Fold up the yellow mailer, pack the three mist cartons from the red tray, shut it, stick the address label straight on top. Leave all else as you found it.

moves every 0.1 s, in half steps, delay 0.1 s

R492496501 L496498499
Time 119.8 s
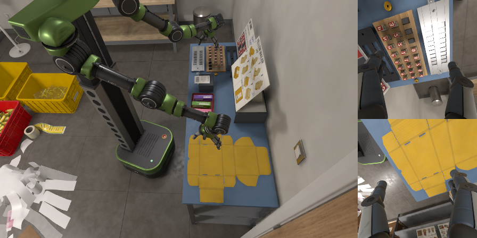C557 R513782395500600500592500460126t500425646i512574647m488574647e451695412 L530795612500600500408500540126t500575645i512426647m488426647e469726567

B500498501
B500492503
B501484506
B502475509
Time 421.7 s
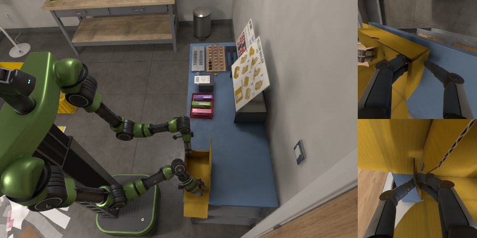C557 R503824342548588506486501599000t500493644i512506645m488508646e396775320 L486824401508584447500554584020t500522645i512488645m488483646e396777416

Li500503498m500496501
Li500500499
R498500500500502500500 Li500499499
R497500503500514500500 Li500497500
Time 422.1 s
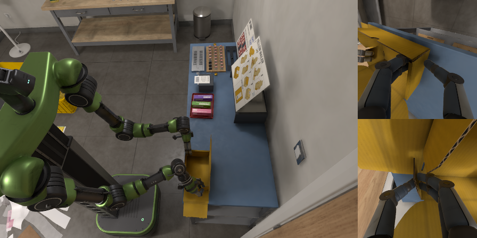C557 R503824342548588506486501599000t500493644i512506645m488508646e396774320 L486824401509585447500553585022t500522645i512487645m488479647e395777416

R496500509498526500500 Li500497500
R496500516498542500500 Li500496501
R497500522498552500500 Li500496501
R500502525498560500500 Li500496501
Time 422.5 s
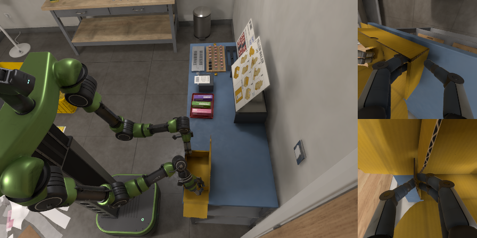C557 R503824344548588498502502600000t500493644i512506645m488508646e398773322 L486824401509585447500553585024t500522645i512483645m488479647e395777416

R502502527498564501500 Li500496501
R504502526498566501500
R504502526498564501500
R507500522498560501500
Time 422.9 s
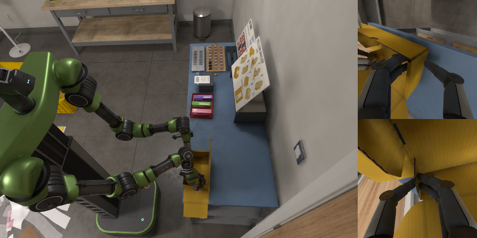C557 R503824348544588480538503593000t500493644i512506646m488508646e409766331 L486824401509585447500553585026t500522645i512479646m488479647e395777416

R506500520498554501500
R505500514498540500500
R501500506500524500500
R497500497500500500500
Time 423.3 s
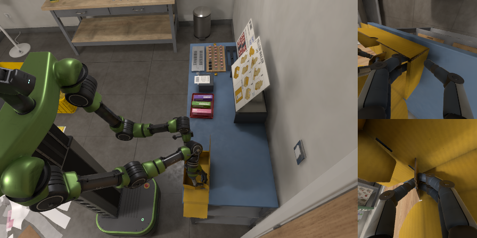C557 R504824351536587466563504578000t500493644i512506646m488507646e423753340 L486824401508585447500553585026t500522645i512479646m488479647e395777416

R492500490502476500500
R488500481502456500500
R488500474502442500500
R489500471502438500500
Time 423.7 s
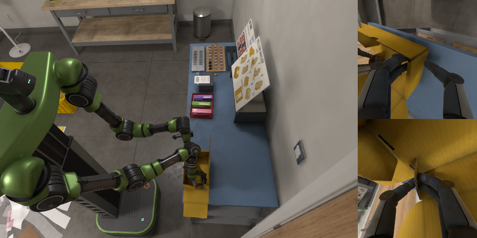C557 R504824350540588472552503585000t500493644i512506646m488507646e419757338 L486824401508585447500553585026t500522645i512479646m488479647e395777416

R490500471500442500500t500523487
R493498478500458500500
hold
hold
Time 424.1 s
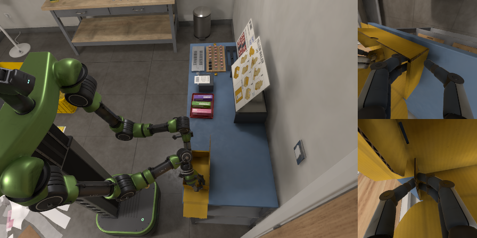C557 R502824346546588486525503597000t500493644i512506646m488507646e407768329 L486824401509585447500553585027t500522645i512479646m488479647e395777416

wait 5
R499500498
hold
hold
Rt500513494i500488495m500487494
Rt500501500i500499500m500499500
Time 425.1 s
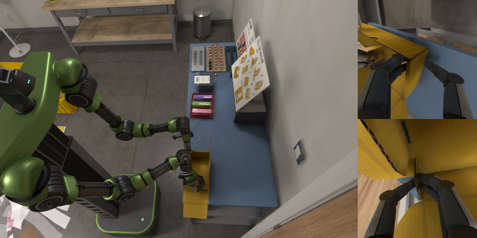C557 R502824346546588487523503597000t500492645i512507646m488507646e406769328 L486824401509585447500553585027t500522645i512479646m488479647e395777416

Rt500499500i500501500m500501500
Rt500498500i500503500m500502500
Rt500497499i500503499m500503499
Rt500493500i500507500m500507500
Rt500485500i500515500m500515500
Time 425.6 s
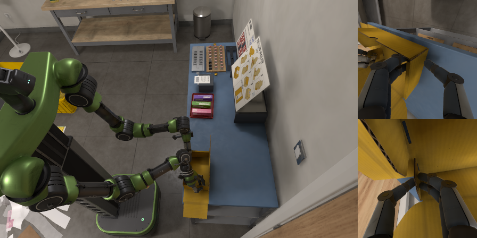C557 R502825346546588487523503597004t500489645i512510646m488510646e406769328 L486824401508585447500553585027t500522645i512479646m488479647e395777416

Ri500513501
Rm500509500
Ri500504500
Ri500502500
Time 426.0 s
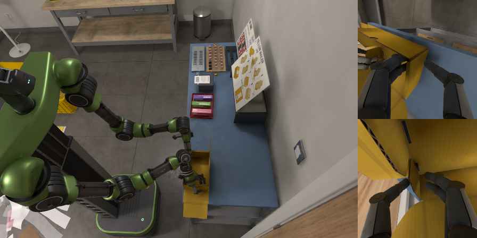C557 R502825346546588487523503597031t500475645i512523646m488524646e406769328 L486824401509585447500553585027t500522645i512479646m488479647e395777416

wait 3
R496496499
R494490501
R489482502
R483472502
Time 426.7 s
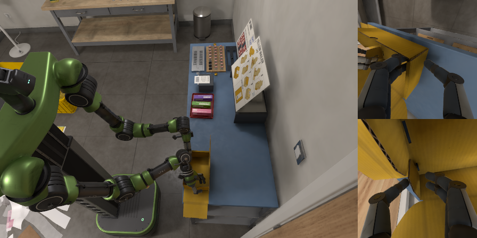C557 R502824346546588487523503597033t500475645i512524646m488525646e405769328 L486824401508585447500553585027t500522645i512479646m488479647e395777416

R476460505
R472450506
R472452506
R481466502
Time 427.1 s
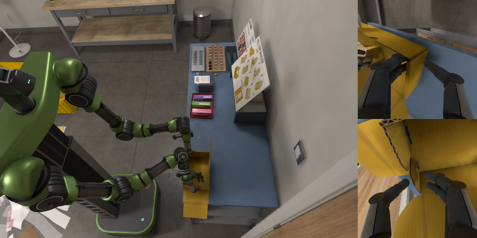C557 R499818347546588487523503597033t500475645i512524646m488525646e403770328 L486824401508585447500553585027t500522645i512479646m488479647e395777416

hold
hold
hold
R487478493t500496500i500505500m500504500 L503490497t500498500i500502500m500502500
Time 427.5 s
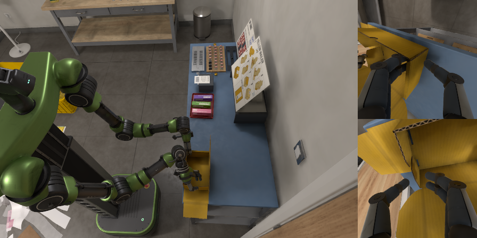C557 R497814347546588487523503597033t500475645i512524646m488525646e401771327 L486824401508585447500553585027t500522645i512479646m488479647e395777416

R475460486502500499500t500487500i500513500m500512500 L508480494t500497499m500503499
R461456472517502498500m500512500 L512466493t500499500m500502500
R454468460532506495500i500509500 L514454495t500496499i500503499m500503499
R448482449548510495500 L519438498t500501500i500499500m500499500
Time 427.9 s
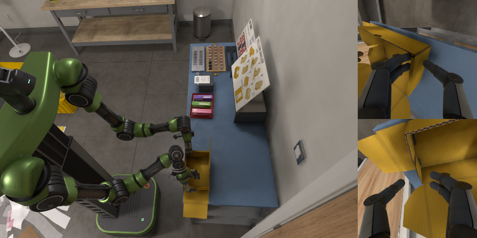C557 R493809345547588491523498597054t500464645i512535646m488535646e398772325 L487821401509585447500553585023t500520645i512481646m488481646e397777416

R446492444559514495500 L525430498i500500501m500499500
R444496441565514495500 L531436483501504502500t500502501i500499501
R444496443565514493500 L536450461501506504500
R444496443565514493500 L540470437502510509500
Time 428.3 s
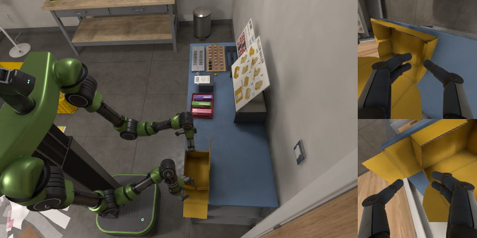C557 R485808336549585516530466589058t500462645i512537646m488537646e387777314 L492810399508585448500553585024t500521645i512480647m488480646e402775416

R442498443565514493500 L541482421502512509500
R442498443567514493500 L541490415502512509500
R441498445567516493500 L537496414503512507500
R443498447567516493500 L523516427501508504500
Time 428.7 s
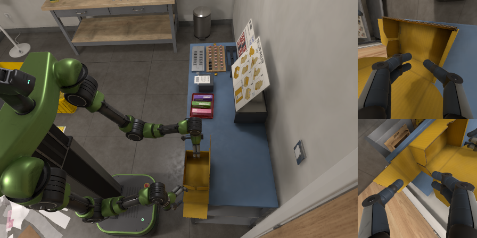C557 R475807327555572543534434567058t500462645i512537646m488537646e370780307 L499807387500586448503552586024t500521646i512480647m488480646e413770412

R443504447566514491500 L510536443
R447530448560510481500 L499554454
R453562448554506472500 L495556460
R457592449548506462500 L494542472500500500500
